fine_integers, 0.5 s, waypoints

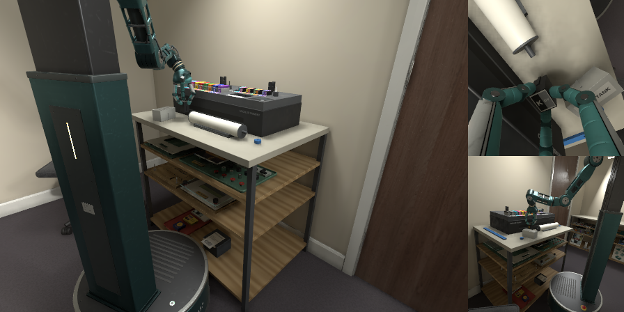R 488 90 873, 0 -1 -100, -10 100 -1, 32, tips 0 -28 152, 13 7 151, -27 16 152. Base. Camera -582 -636 1107, 85 35 -38, 39 -92 2
48800,8962,87346,-1526,31368,-122,3242,0,-2759,15167,1266,731,15108,-2712,1566,15184,0,0,0

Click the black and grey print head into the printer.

48889,8609,91993,-228,29379,1705,1746,0,-1279,14576,-399,-249,14118,-806,262,14284,2,0,-2
